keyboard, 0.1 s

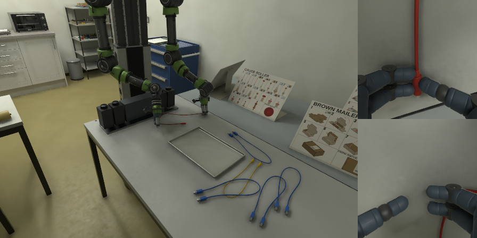R -120 739 1139, 0 100 0, -16 0 99, 22, tips 0 -20 129, 12 19 131, -12 19 131. L 204 758 1350, 7 100 -4, -11 4 99, 3, tips 0 10 128, 12 -11 131, -12 -10 131. Base. Camera 1479, 1 51 86, 100 -3 0

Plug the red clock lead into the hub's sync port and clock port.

R> d14 r2 w1 l1 L> x3 thumb 0 5 1 index 0 -4 1 middle 0 -4 0
